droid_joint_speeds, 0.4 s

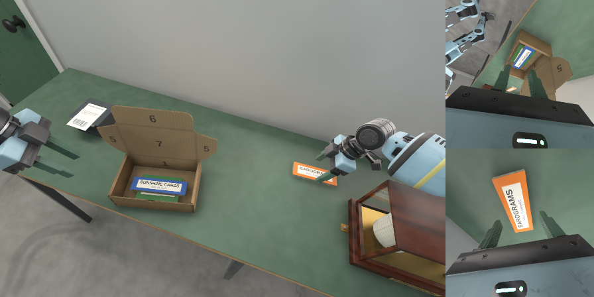R joints 64 66 -64 90 86 -70 -43, 469 -418 909, 13 22 -97, -88 47 -1, 78. L joints 100 53 -86 85 114 -82 -63, 507 269 1081, -4 -45 -89, 100 -7 -1, 38. Torso joints 505. Base. Camera 191 21 1500, 57 -18 -80, -22 -97 6

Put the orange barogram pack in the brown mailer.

[-0.07, -0.04, -0.01, -0.06, -0.03, 0.08, -0.04, 0.29, 0.00, 0.00, 0.00, 0.00, 0.00, 0.00, 0.00, 0.66, 0.000, 0.000, 0.000, 0.000]
